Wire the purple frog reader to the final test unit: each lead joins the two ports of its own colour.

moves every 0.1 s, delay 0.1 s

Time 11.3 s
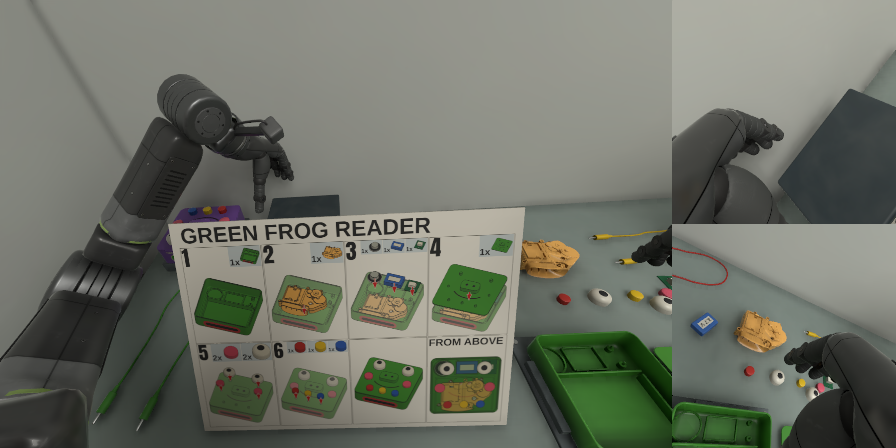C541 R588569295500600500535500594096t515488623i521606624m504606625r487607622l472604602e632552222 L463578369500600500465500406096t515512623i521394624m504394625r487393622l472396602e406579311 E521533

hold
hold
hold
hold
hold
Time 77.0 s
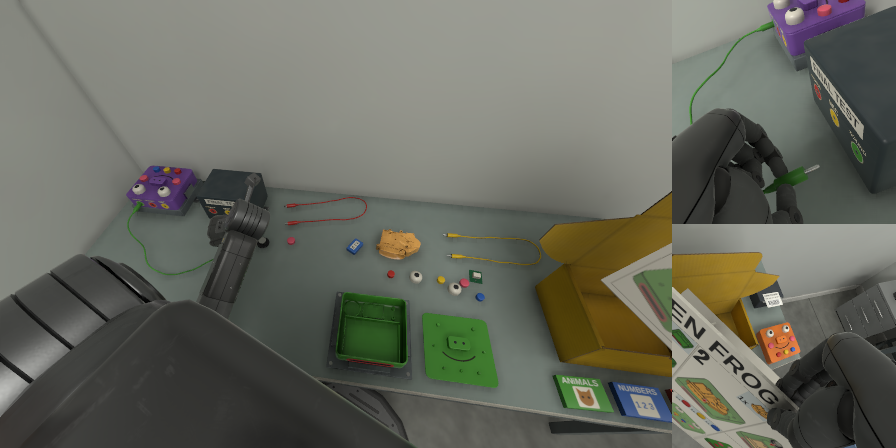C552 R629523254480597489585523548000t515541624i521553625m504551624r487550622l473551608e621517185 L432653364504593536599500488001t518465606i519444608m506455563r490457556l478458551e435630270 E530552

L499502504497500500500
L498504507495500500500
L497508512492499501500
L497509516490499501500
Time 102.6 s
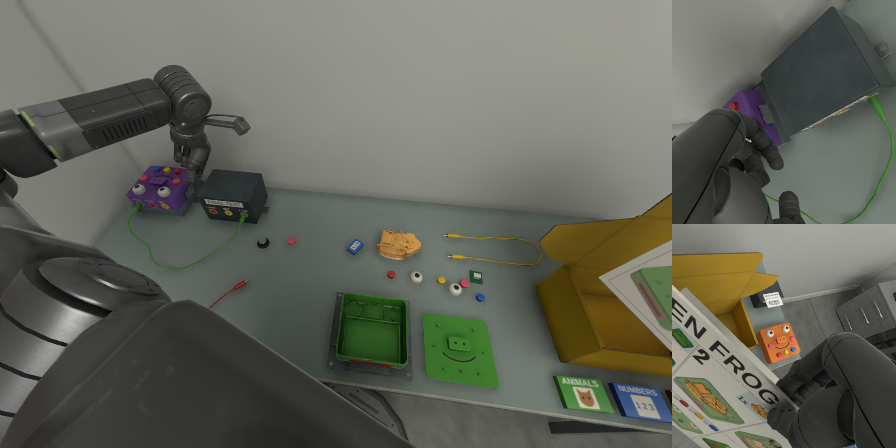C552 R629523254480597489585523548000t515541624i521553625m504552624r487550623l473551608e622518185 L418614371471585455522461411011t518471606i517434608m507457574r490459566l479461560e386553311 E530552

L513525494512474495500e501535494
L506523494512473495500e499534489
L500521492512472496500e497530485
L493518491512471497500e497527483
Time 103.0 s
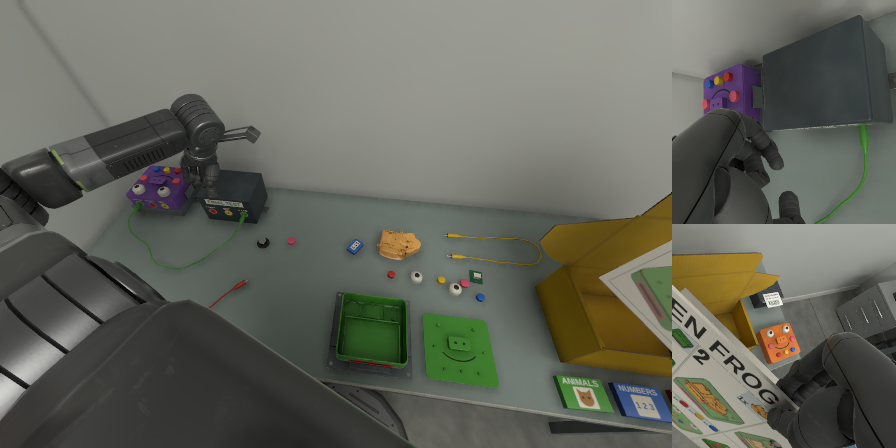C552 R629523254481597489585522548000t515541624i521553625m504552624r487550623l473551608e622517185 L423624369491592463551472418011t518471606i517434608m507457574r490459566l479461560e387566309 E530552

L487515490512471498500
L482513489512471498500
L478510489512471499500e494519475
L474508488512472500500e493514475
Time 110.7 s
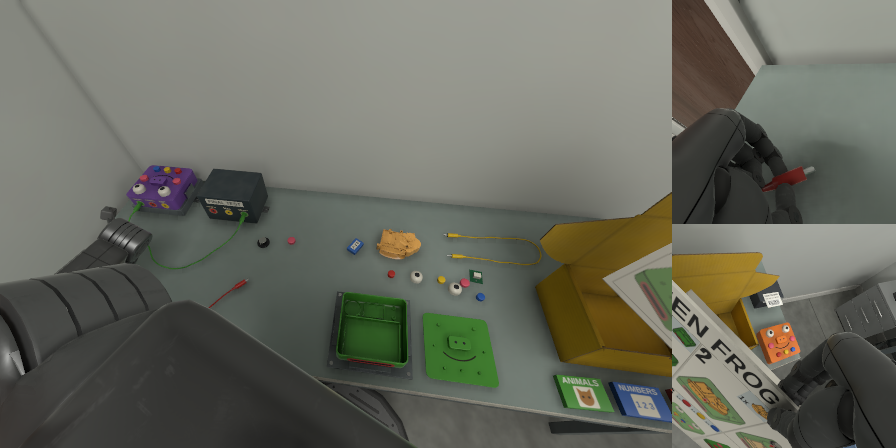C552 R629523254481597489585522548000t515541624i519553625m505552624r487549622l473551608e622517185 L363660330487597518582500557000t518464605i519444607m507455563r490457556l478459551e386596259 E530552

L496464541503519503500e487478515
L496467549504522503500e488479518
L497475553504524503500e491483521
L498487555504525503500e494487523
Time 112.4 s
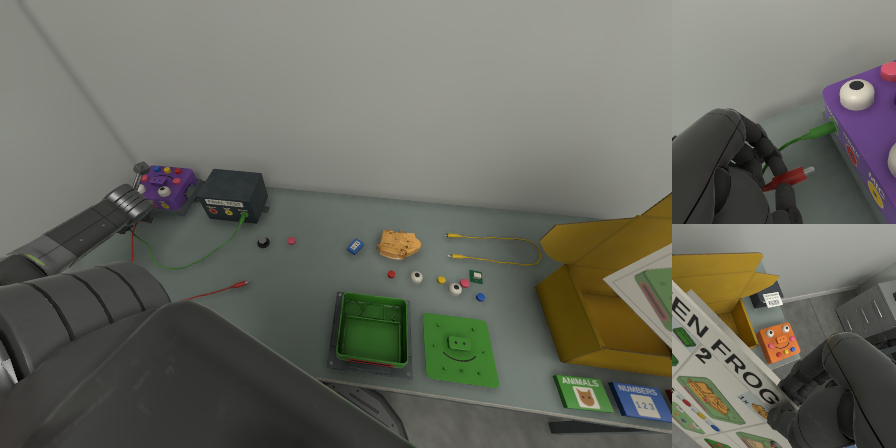C552 R629523254481597489585522548000t515541624i519553625m505552624r487549622l473551608e622518185 L361653375498593536599506491000t518464605i519444607m507455563r490457556l478459551e382585280 E530552

hold
hold
hold
Rt503530485m500492496r500499500 L500501503498500500500
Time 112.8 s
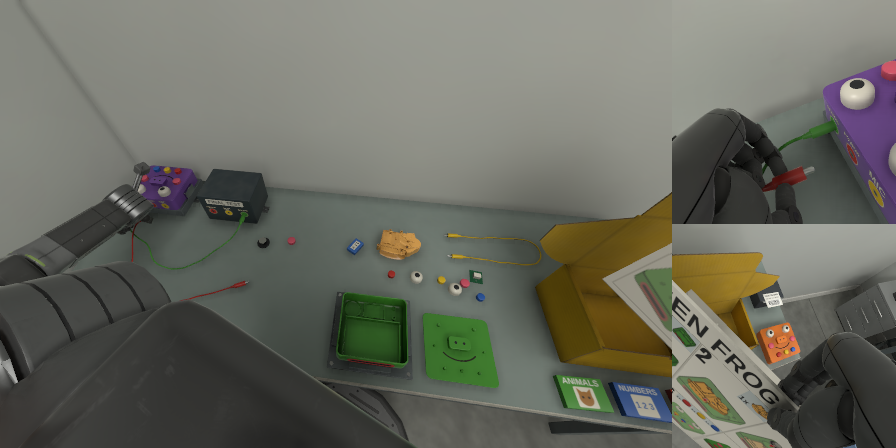C552 R629523254481597489585522548000t515541624i519553625m505552624r487549622l473551608e622518185 L361653374498593536599506491000t518464605i519444607m507455563r490457556l478459551e382586280 E530552

L499503506496499500500
L498506512492497500500
L498508515490496501500
L498508518490497501500
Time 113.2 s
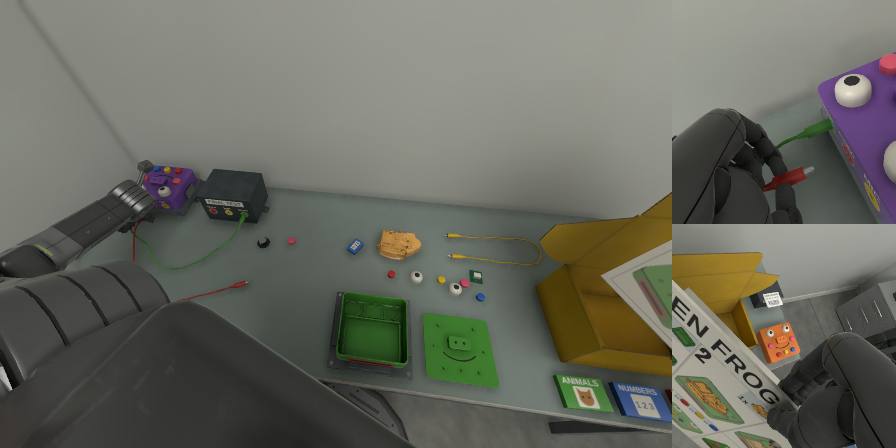C552 R629523254481597489585522548000t515541624i519553625m505552624r487550622l473551608e622518185 L361655377497596529600505493000t518464605i519444607m507455563r490457556l478459551e383585285 E530552

L498506516492497501500
L499502513495498500500
L501500508e505499513
hold
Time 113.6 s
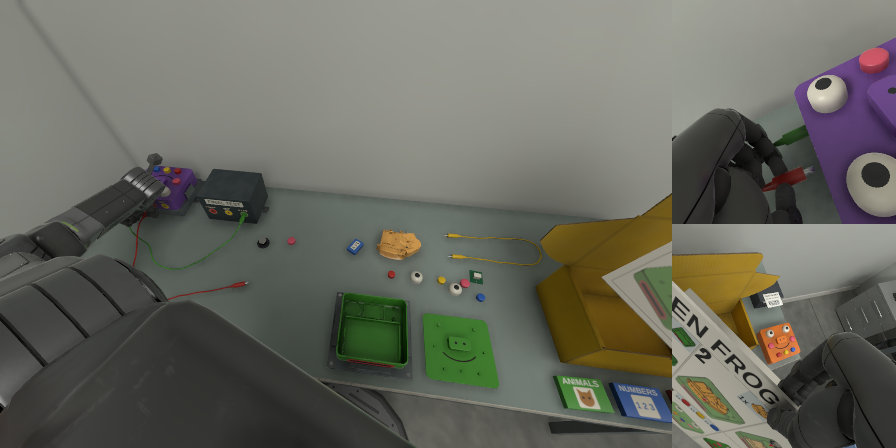C552 R629523254481597489585522548000t515541624i519553625m505552624r487550622l473551608e622518185 L360658382496598520600505496000t518464605i519444607m507455563r490457556l478459551e387586296 E530552

hold
hold
hold
L500499501
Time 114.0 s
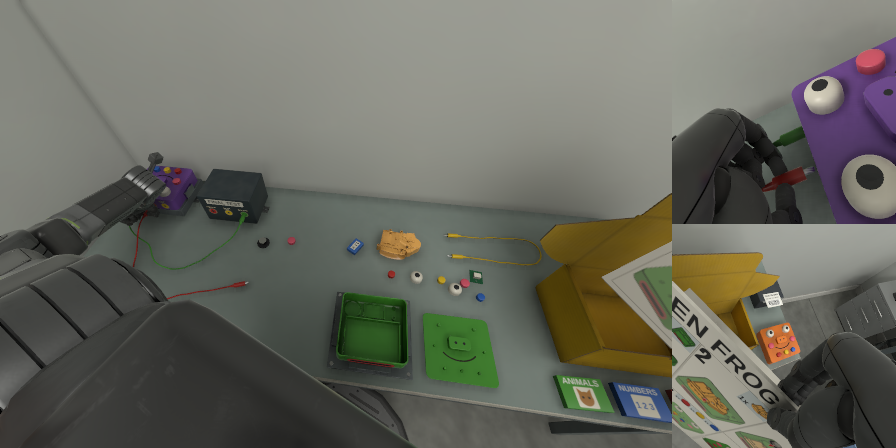C552 R629523254481597489585522548000t515541624i519553625m505552624r487550622l473551608e622518185 L360658382496598520600505496000t518464605i519444607m507455563r490457556l478459551e387585297 E530552

L500499502
L500499504
L501499506
L501499507
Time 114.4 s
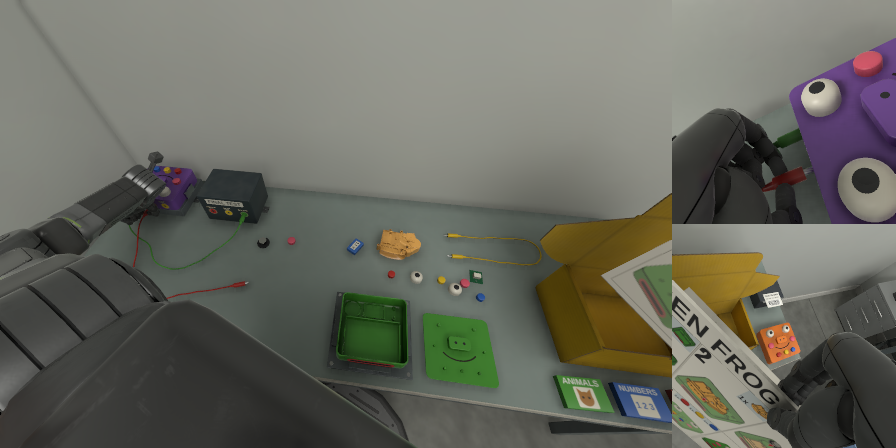C552 R629523254481597489585522548000t515541624i519553625m505552624r487550622l473551608e622518185 L360658383496598520600505496000t518464605i519444607m507455563r490457556l478459551e388585298 E530552

L502499506
L502499505
hold
Ri500480490r500498499
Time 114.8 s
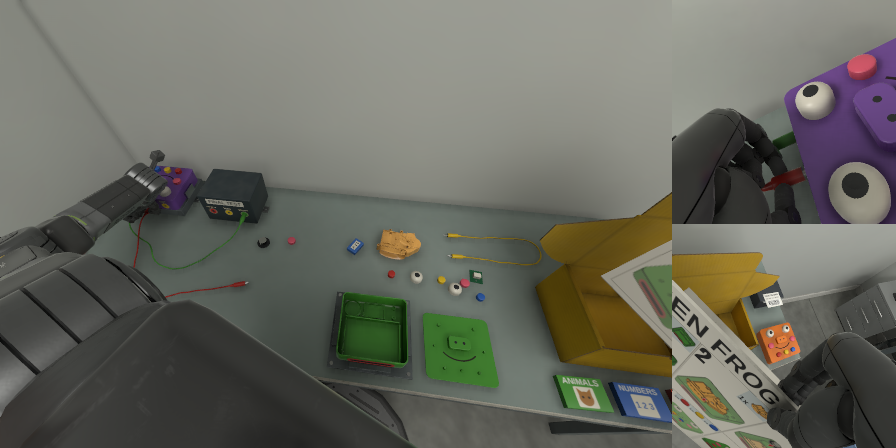C552 R629523254481597489585522548000t515541624i519553625m505552624r487550622l473551608e622518185 L360658385496598520600505496000t517464605i519444607m507455563r490457556l478459551e389586300 E530552

hold
hold
Ri499482491 L502499505t504481489i504519487
L503499507t505477486i505522484
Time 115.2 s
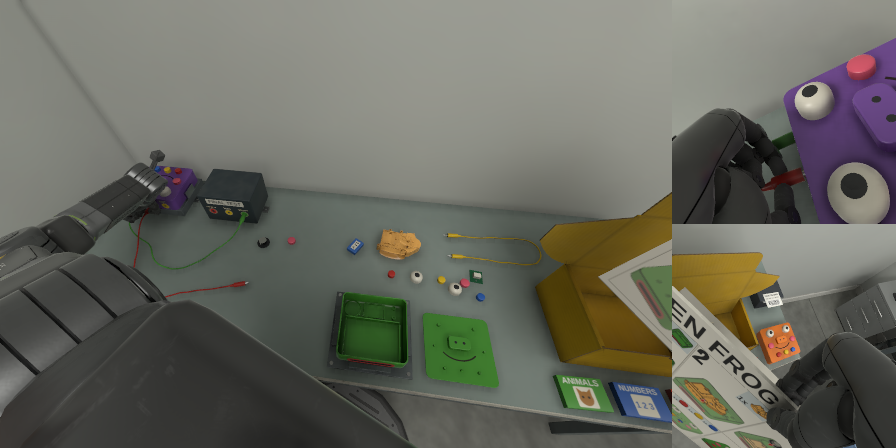C552 R629523254481597489585522548000t516541624i521553625m505552624r487550622l473551608e622518185 L360658385496598520600505496000t517464605i519444607m507455563r490457556l478459551e389586300 E530552

L504499508i505523483
Ri500479490 L505498509
L505498511
L506498512500501500500
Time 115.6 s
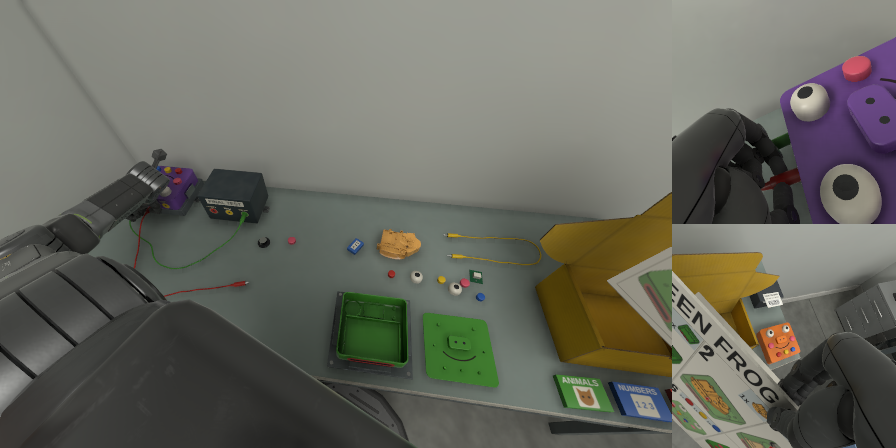C552 R629523254481597489585522548000t516541624i520554625m505552624r487549622l473551608e622517186 L361658387496598520600505496000t516463605i519444607m507455563r490457556l478459551e390587301 E530552

Ri498481491 L506499511
L507498512
Ri497483492
Ri496487494m499491495 Lt506478486
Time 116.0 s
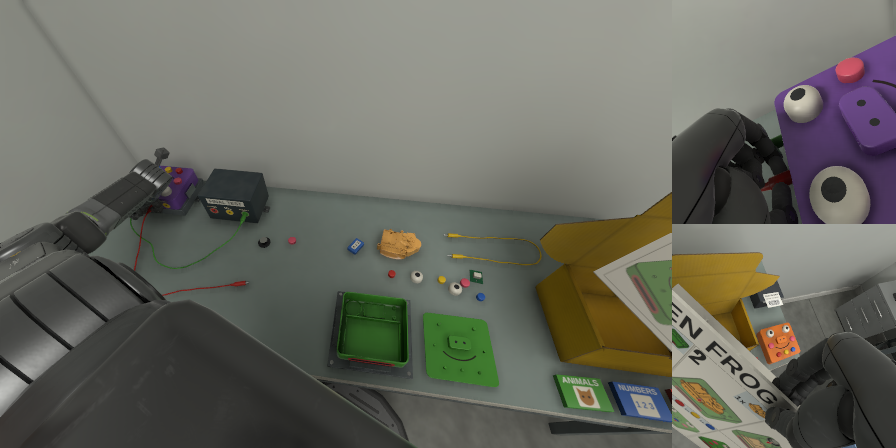C552 R629523254481597489585522548000t517540624i525553625m505552624r486550623l473551608e622517186 L361658388495598519600505497000t515462605i519443608m507455563r490457556l478459551e392588303 E530552

Ri495488494r501496498
Rm500493496
Rt501529485i496484493m501495498
Ri497480491
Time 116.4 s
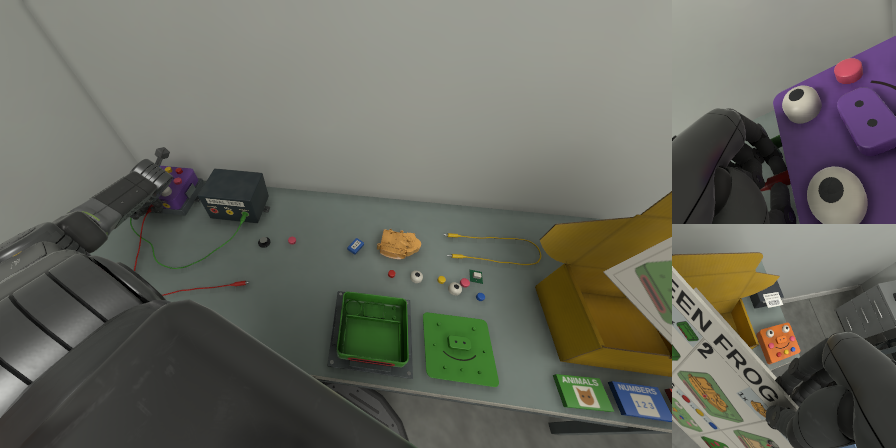C552 R629523254481597489585522548000t517542624i522556626m503552624r487549622l473551608e622517186 L361658389495598519600505497000t514462604i519443608m507455563r490457556l478459551e392588304 E530552

Rt500528485i498477489m501494497r501498499
Ri499476489m501493497 L505497508
L503498505
L502498503
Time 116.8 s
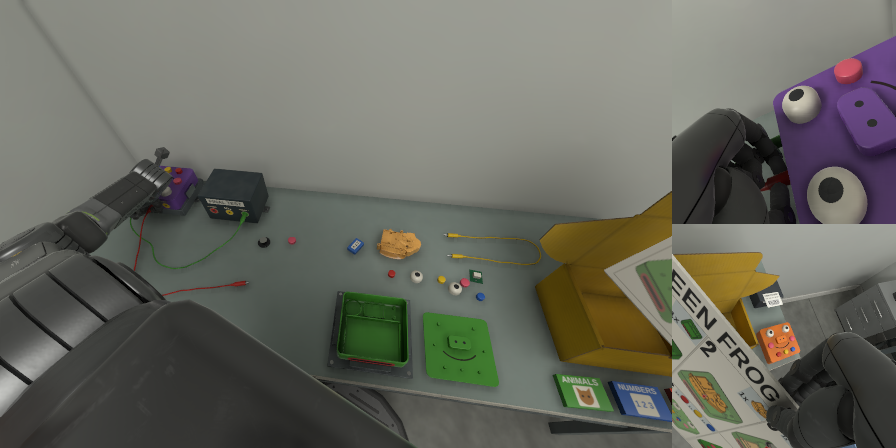C552 R629523254481597489585522548000t517542623i521555626m503552624r487548621l473551608e623517186 L361658389495598519600505497000t514462604i519443608m507455563r490457556l478459551e392588304 E530552

Ri498479490 L501498501
L500498500
hold
hold
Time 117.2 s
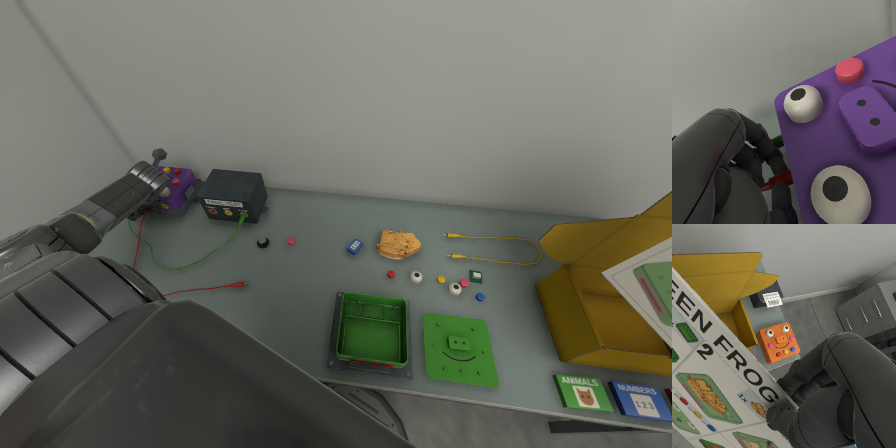C552 R629523254481597489585522548000t517541624i521554626m503551625r487549622l473551608e622517185 L360658387496598520600505496000t515463605i519443608m507455563r490457556l478459551e391587301 E530552

L501499501
hold
hold
L500499500
L500499499
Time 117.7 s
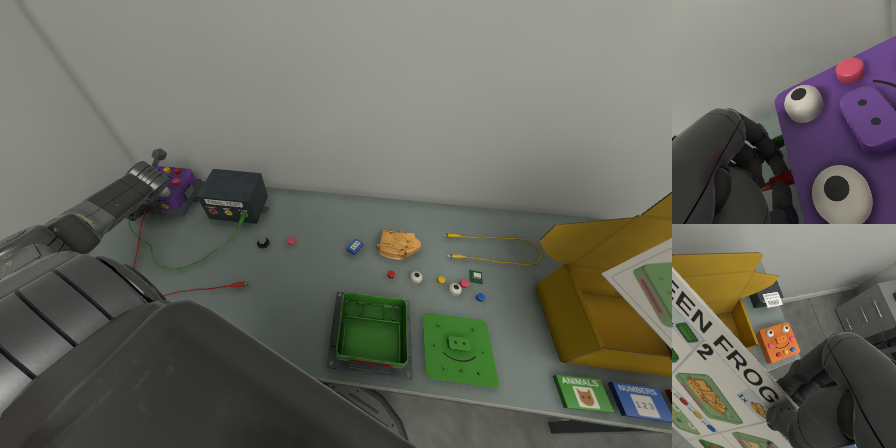C552 R629523254481597489585522548000t517541624i521554626m503551625r487549622l473551608e622518185 L360658387496598520600505496000t515463605i519444608m507455563r490457556l478459551e390587301 E530552

Rt499529485m501493496r500498499
hold
hold
L500499500t503483489i503519487
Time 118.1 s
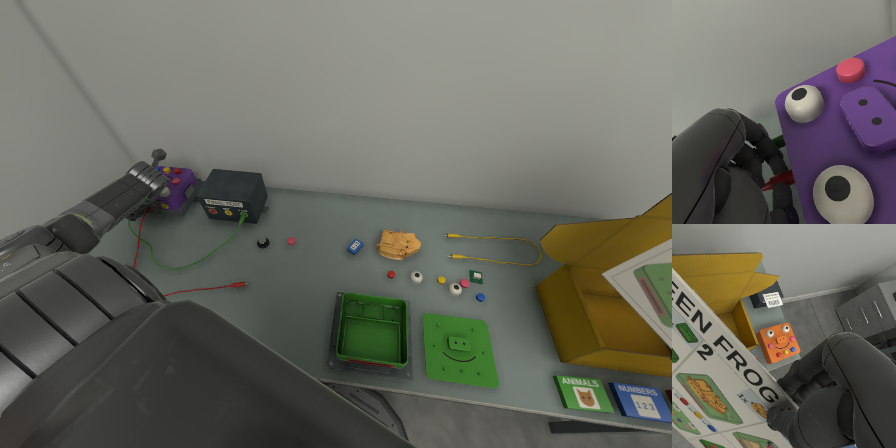C552 R629523254481597489585522548000t516541624i521554626m503551624r487549622l473551608e622518185 L360658386496598520600505496000t516463605i519444608m507455563r490457556l478459551e390587300 E530552

L500499501t501494497i501507497
Lt500501500i499500500
Li500499500
Lt501501500i500498500
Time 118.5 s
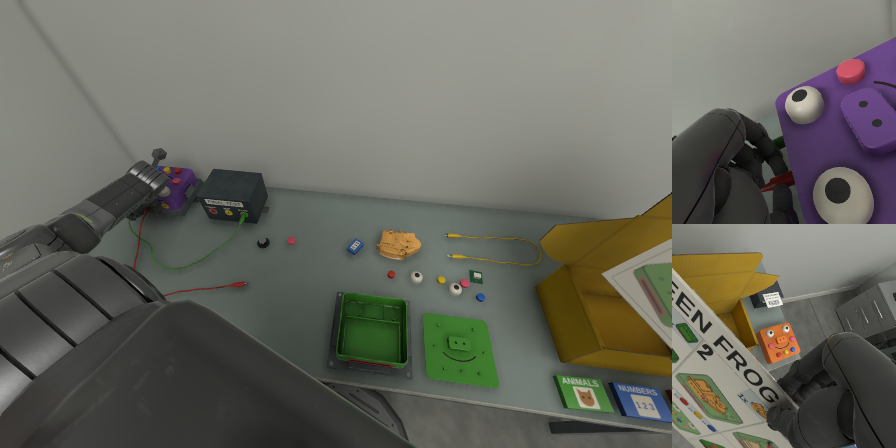C552 R629523254481597489585522548000t516541624i521554626m503551624r487549622l473551608e622518185 L360658387496598520600505496001t515465605i518442609m507455563r490457556l478459551e390587301 E530552

Lt500502500i500498499
Lt500506501i499494499m500501502r500501501l500501501
L500499500t502507502i499493499m500501505r500501504l501502503
L500496499t502504501i499492500m500502507l501502505
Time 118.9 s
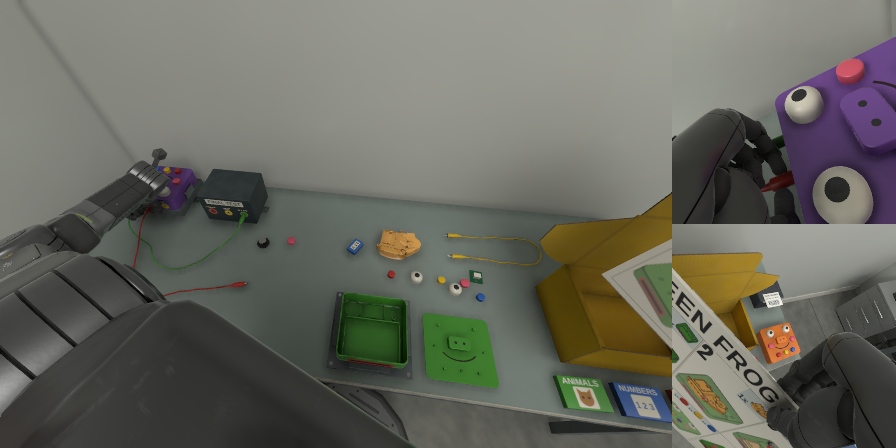C552 R629523254481597489585522548000t516541624i521554626m503551624r487549622l473551608e622518185 L360658387496598520600505495006t515469606i519440607m507456564r490458557l478459552e390587301 E530552

L500493498t502500500i499493501m500501507r500501507l500501503
L501489497500501500500i499494501m500500506r500501505l500500502
Rt498529485i498478489m502493496r501498500 L504485494500503500500t500500499r500501504l500500502
L511481488500506500500t500501500i500501501r500500502
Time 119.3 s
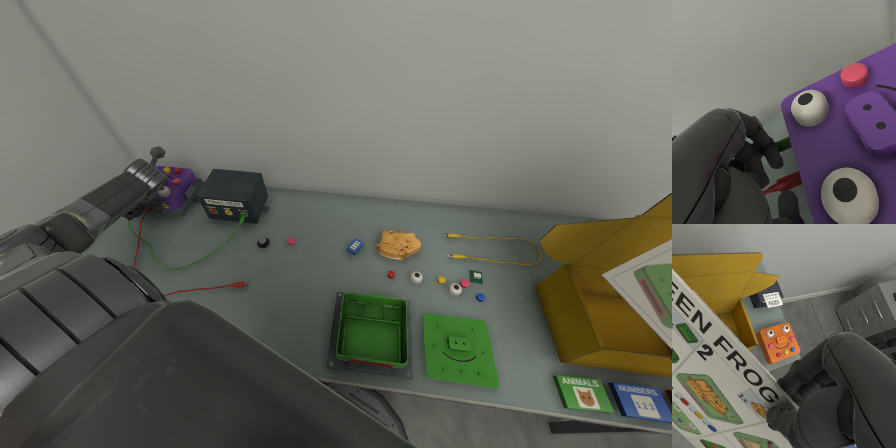C552 R629523254481597489585522548000t516541624i521554626m503551624r487549622l473551608e622517185 L361655386496598520600506495011t517471606i517432607m507457573r490460564l478461556e389586300 E530552

L520481481500510499500i500502500m499500501l500500502
Rm501491495r500497499 L531483474500516499500i500502500r500500501
L538486468500521499500l501500502
L545490463499525499500i500501500
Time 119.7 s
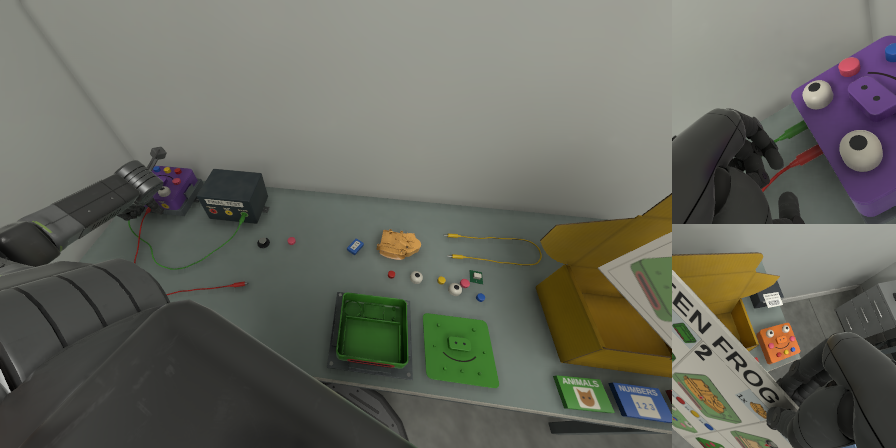C552 R629523254481597489585522548000t516541624i521554626m504552624r487549623l473551608e622517185 L369648378500598520598505479012t517472607i517434608m506457574r490460566l478461558e382580290 E530552

Ri498479490r500499499 L549493460499527498500e498519441
L552496459499528498500e508533437
L552498459500528499500e515536438
Ri498478489r501497499 L553500461500529499500e520532442
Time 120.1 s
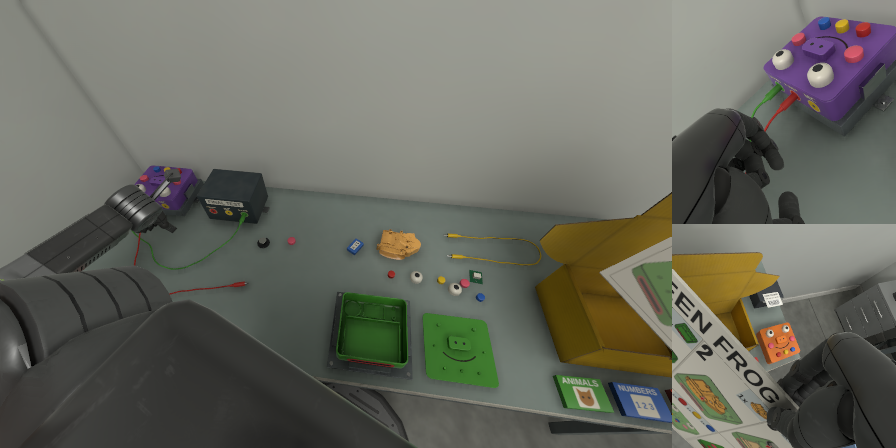C552 R629523254481597489585522548000t516541624i520554626m504551624r487549622l473551608e622517185 L388646363508598518584503446011t517472607i518434608m506457574r490460566l479461559e380585269 E530552

L554502460500529499500e522525445
L553505461499529498500e522518451
Ri497480490r501498499 L552509461499529499500e521512455
L549512463499528499500e520508460
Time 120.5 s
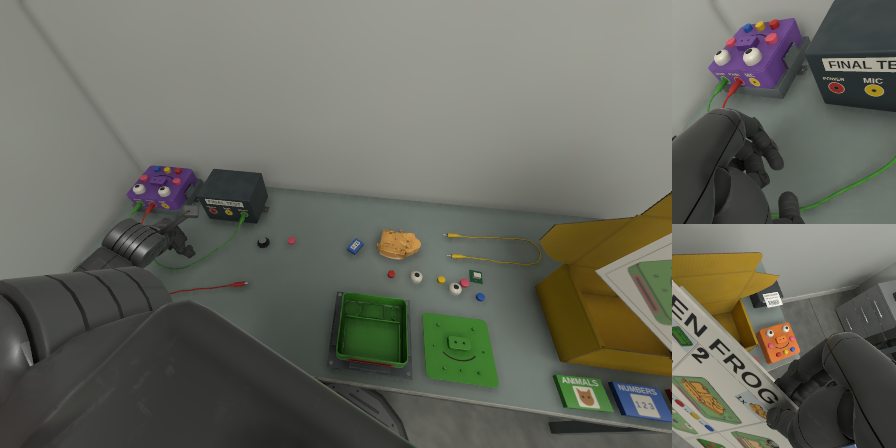C552 R629523254481597489585522548000t516541624i523553626m504551624r487549623l473551608e622517185 L406646349514598514562502421011t517472607i518434608m506457574r490460566l479461559e388596248 E530552

L547515465499526499500e512498468
Ri498479489r501496498 L540516470499523499500e507494476
L533514476499519499500e507497482
L523511484499514499500e506500488
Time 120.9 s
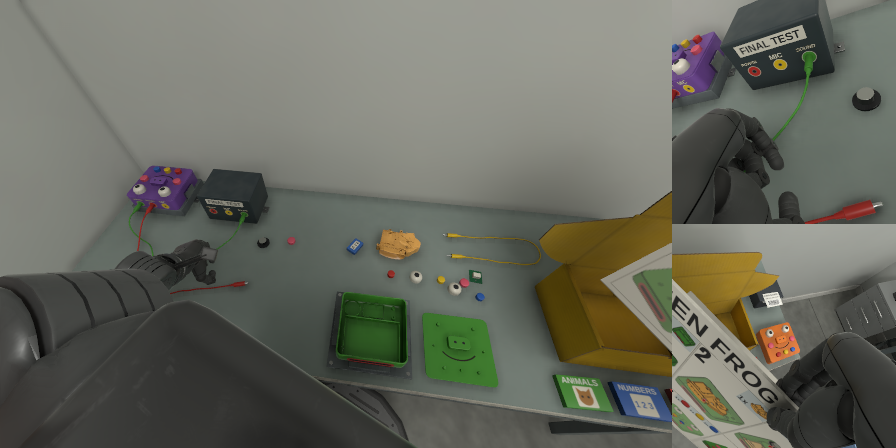C552 R629523254481597489585522548000t516541624i521554625m504551624r488549622l473551608e622517186 L426652334519598507528501404011t517472607i518434608m506457574r490460566l479461559e394597235 E530552

L515507490499509499500
L507503495
hold
hold
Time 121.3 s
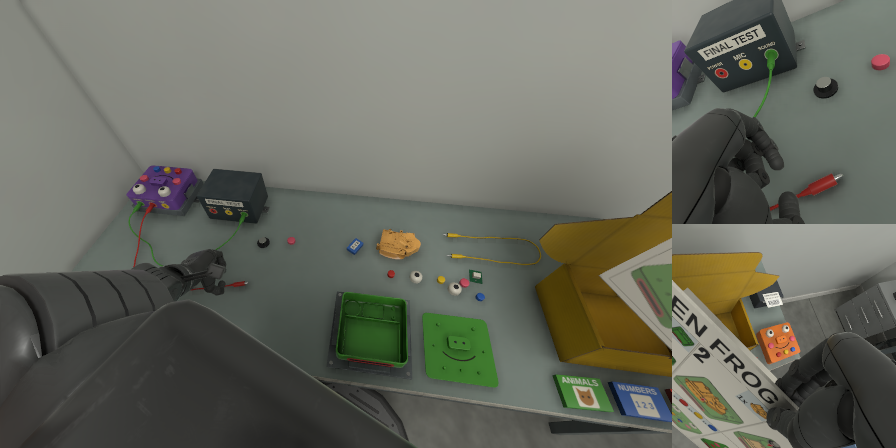C552 R629523254480597489585522548000t516541624i522553625m504551624r488549622l473551608e622517185 L431654330520598504518500402011t517472607i518434608m506457574r490460566l479461559e395596232 E530552

hold
hold
hold
L499501502
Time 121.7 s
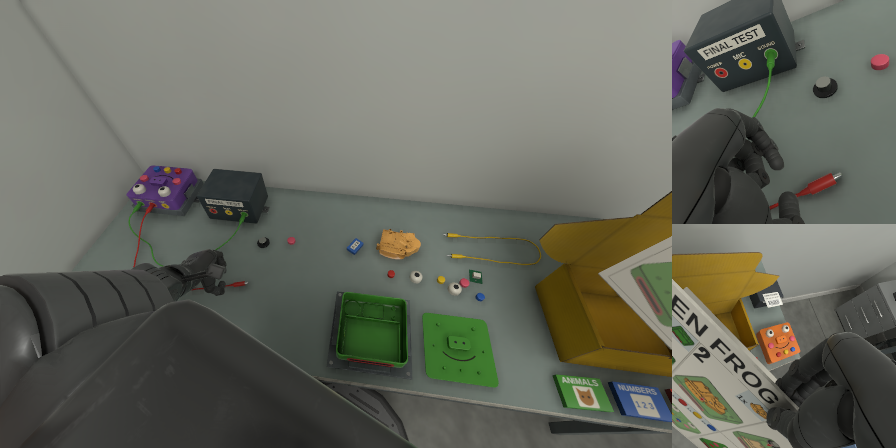C552 R629523254481597489585522548000t516541624i522553625m504551624r488549622l473551608e622517185 L431654330520598504518500402011t517472607i518434608m506457574r490460566l479461559e395596232 E530552

hold
L499500502
hold
hold
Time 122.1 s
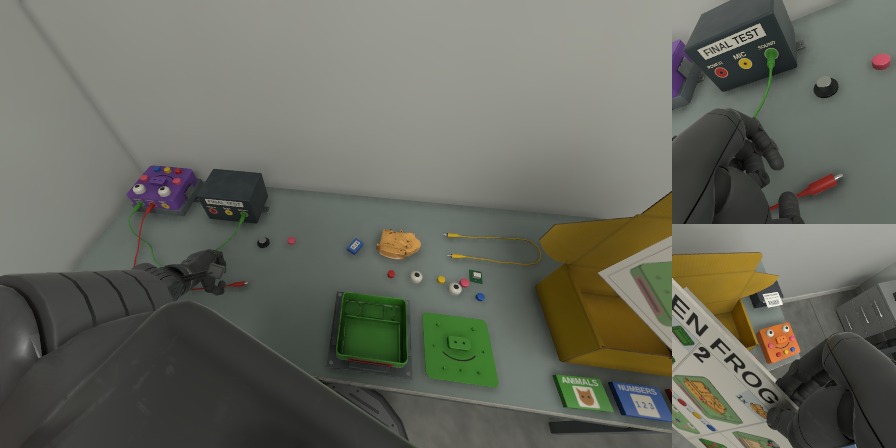C552 R629523254481597489585522548000t516541624i522553625m504551624r488549622l473551608e622517185 L431654330520598504518500402011t517472607i518434608m506457574r490460566l479461559e395596232 E530552

hold
L502504501500501500500
L504509502
L508516503
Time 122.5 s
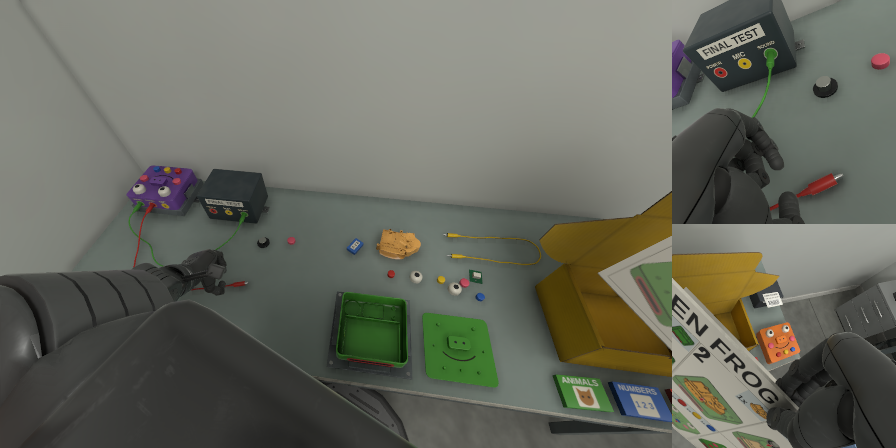C552 R629523254481597489585522548000t516541624i522553625m504551624r488549622l473551608e622517185 L431655330520598504517500402011t517472607i518434608m506457574r490460566l479461559e395596232 E530552

L510521504500501500500
L510524504
L508522503
L504516501
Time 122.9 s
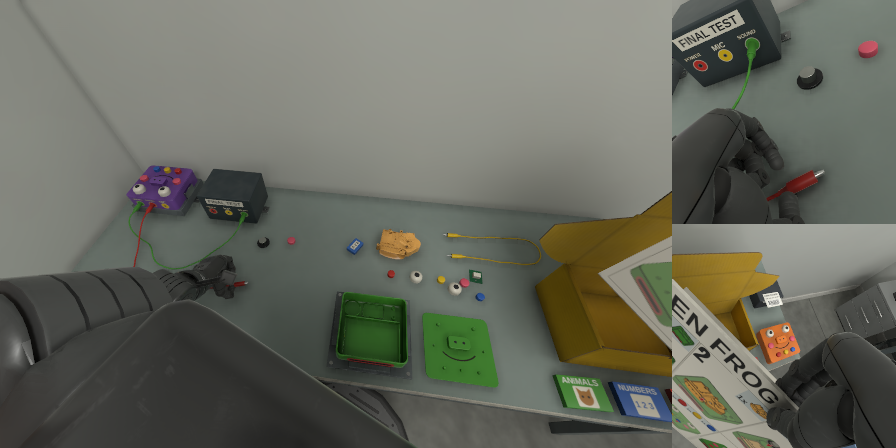C552 R629523254480597489585522548000t516541624i522553625m504551624r488549622l473551608e622517185 L435663331520598504516500401011t517472607i518434608m506457574r490460566l479461559e398601234 E530552

L501510501
L500505501
hold
hold
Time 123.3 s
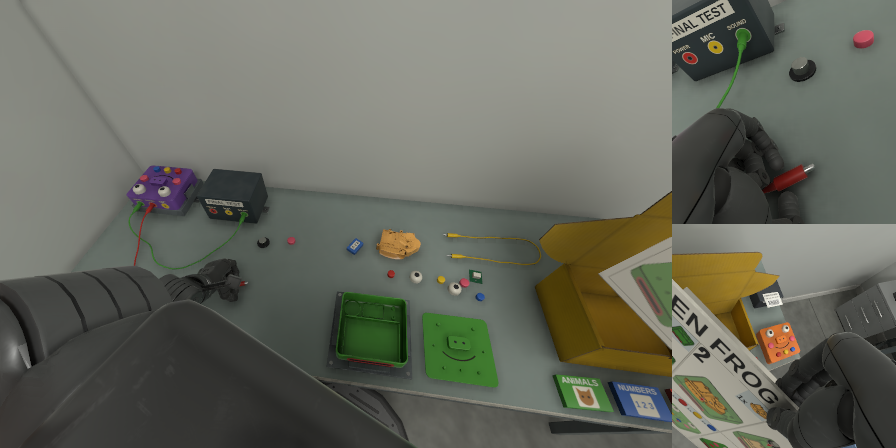C552 R629523254481597489585522548000t516541624i522553625m504551624r488549622l473551608e622517186 L435667331520598504516500401011t517472606i518434608m506457574r490460566l479461559e401604234 E530552

Lt500496500i500505500
hold
Lt500496500i501505500
Li501505500
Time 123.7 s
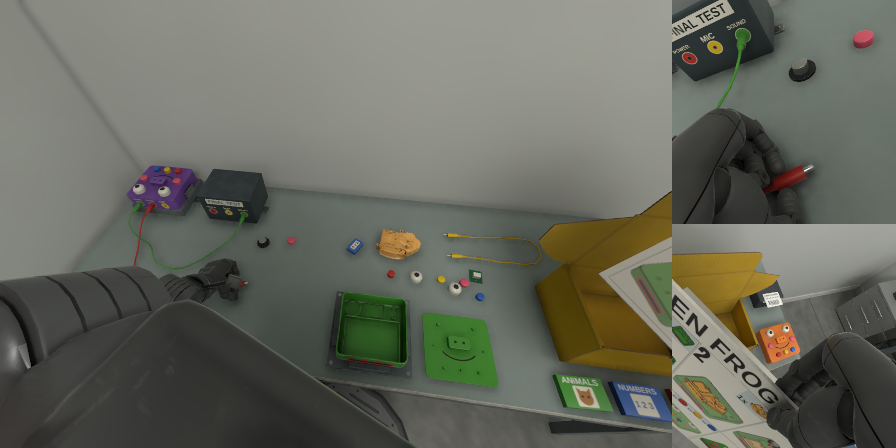C552 R629523254480597489585522548000t516541624i522553625m504551624r488549622l473551608e622517186 L435667331520598504516500401006t517468606i518438608m506457574r490460566l479461559e401604234 E530552

Li501505500
Lt500498500i500505500
Lt500497500i499500500
Lt500499499i500502499r500500499
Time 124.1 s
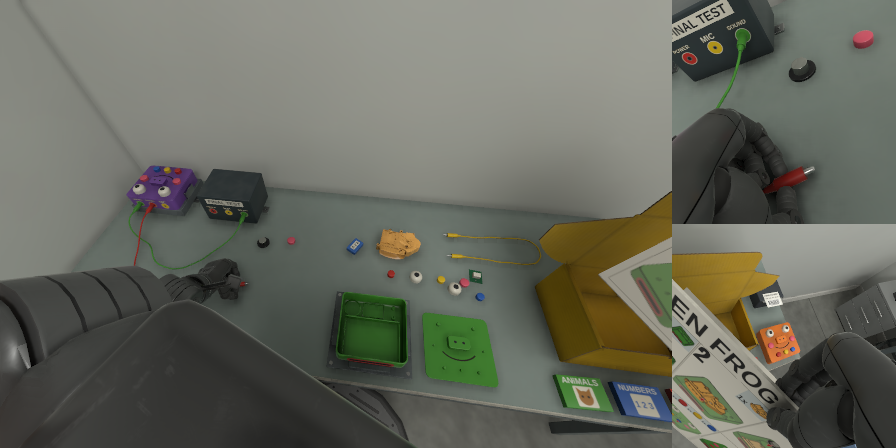C552 R629523254480597489585522548000t516541624i522553625m504551624r488549622l473551608e622517186 L435667331520598504516501401002t517467606i519443608m506457574r490460566l479461559e401604234 E530552

Lt501497498i501505497m500500497r500500497l500500498
Lt501494497i502508496
Li501506497m501500497r500500497l501500497
Lt500493497i501507497m501500497r500500497
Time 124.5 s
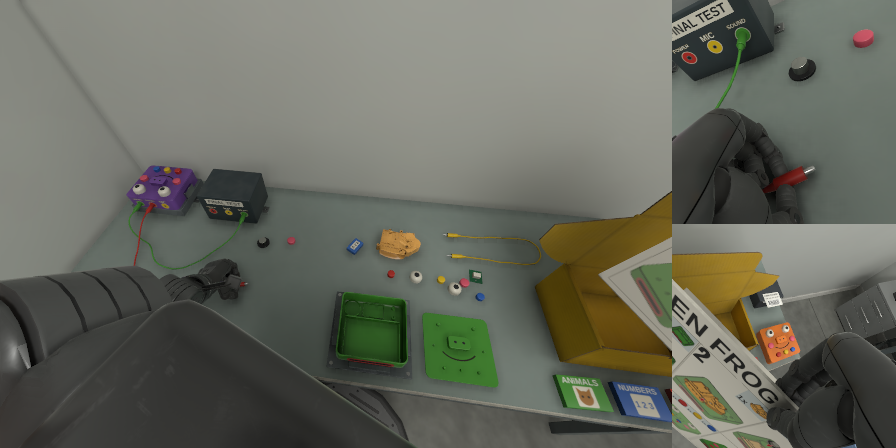C552 R629523254480597489585522548000t516541624i522553625m504551624r488549622l473551608e622517185 L435667331520598504516500401000t518466605i519444607m506457571r490460564l479461558e401604234 E530552

Lt500494498i500506498m500500497r500500497l501499498
Lt500497499i500504499m500500497r500500497l500500498
Lm500500497r500500497l500500498
Lm500500497l500500498
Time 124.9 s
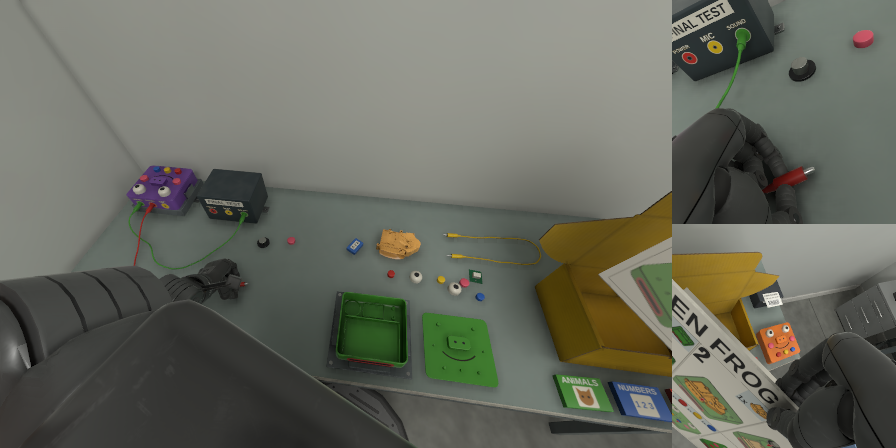C552 R629523254480597489585522548000t516541624i522553625m504551624r488549622l473551608e622517185 L435667331520598504516500401000t517465606i519444608m507457567r490460560l479460555e401604234 E530552

Lt500496498i501505497m500500497r500499498l500499498
Lt501494497i502507496m500499498
L500499501t501489495i502511494l500499499
L500495501m500499499r499499499l500499499
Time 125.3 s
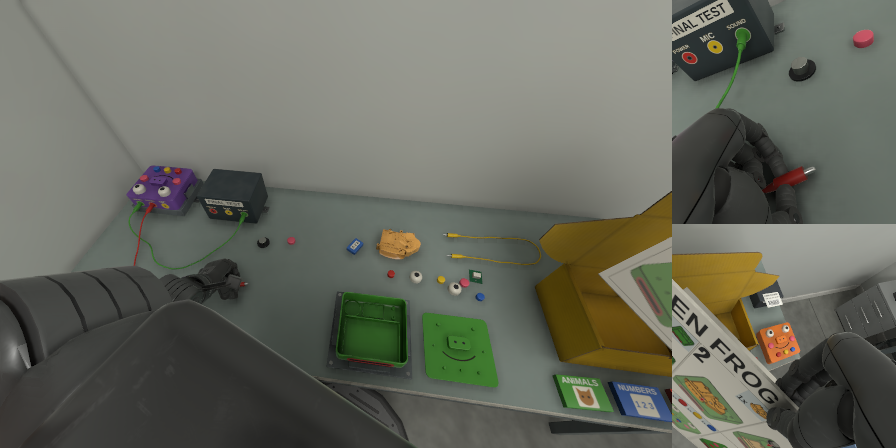C552 R629523254480597489585522548000t516541624i522553625m504551624r488549622l473551608e622517185 L435667331520598504516500401000t518465606i519444607m507456564r490459558l479460552e401604234 E530552

L498489503499498500500t501490495i502509495m500499499
L495482506499495500500t501495497i501506497m500499499r500499499l500499499
L492475511500489500500i501505497r500499499
L488470515500483500500t501495498
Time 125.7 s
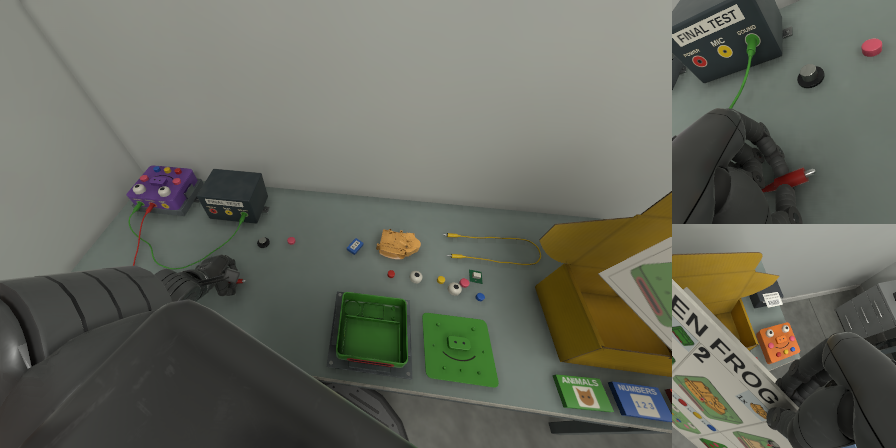C552 R629523254481597489585522548000t516541624i522553625m504551624r488549622l473551608e622517185 L434662332520598504520500402001t517465606i519444608m507455563r490458557l478458551e400604234 E530552

L483466520500477500500r500499499
L479465525500472500500e516524522
L476469530500468501500t501493497i501507496
L474477533499466501500t501492496i501508496
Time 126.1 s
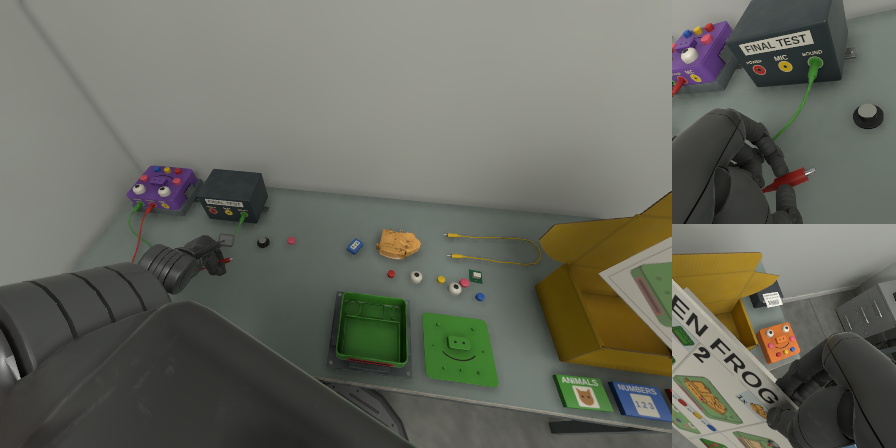C552 R629523254480597489585522548000t516541624i522553625m504551624r488549622l473551608e622517186 L427650340518598510550500413001t518465606i519444608m507455563r490457556l478458551e406610238 E530552

L474487535499466501500t501490495i501510495
L473497537499466501500t501489494i501511494
L474509539499466501500t502488494i502512493e523519554
L475518539499467501500t502487493i502512492e523514553
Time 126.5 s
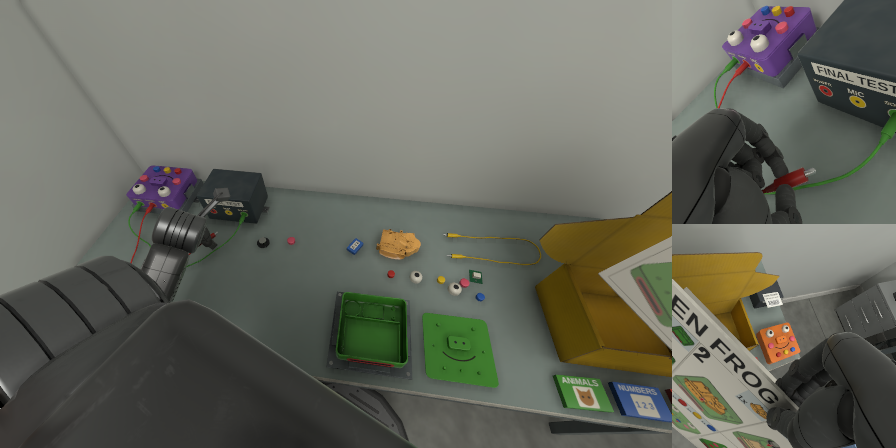C552 R629523254481597489585522548000t516541624i522553625m504551624r488549622l473551608e622517185 L417645353512598516583499444000t517465606i519445608m507455563r490457556l478458551e414622255 E530552

L478522538500470501500e523510549
L482522535500474501500e522507545
L488519531500481501500
L492516527500486500500
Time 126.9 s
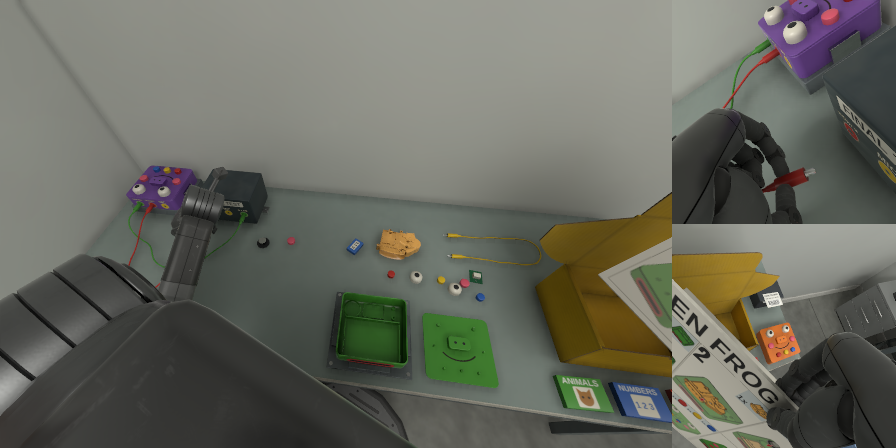C552 R629523254481597489585522548000t516541624i522553625m504551624r488549622l473551608e622518185 L409653367504598519598500479000t517465606i520445608m507455563r490457556l478458551e423626274 E530552

L496512521500492500500
L499508515
L500504510t502491495i501508495
L500502507t501495497i499505497
